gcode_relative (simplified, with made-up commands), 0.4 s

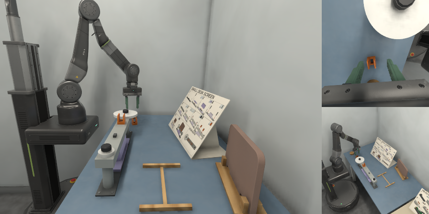R 395 76 136, 0 -1 -100, -97 -25 1, 54. Base. Camera 507 -949 405, 6 97 -25, 100 -6 3

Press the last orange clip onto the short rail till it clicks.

G91 G1 X4.3 Y42.6 Z-51.4 A0.0 B-0.1 C2.2 S56.9
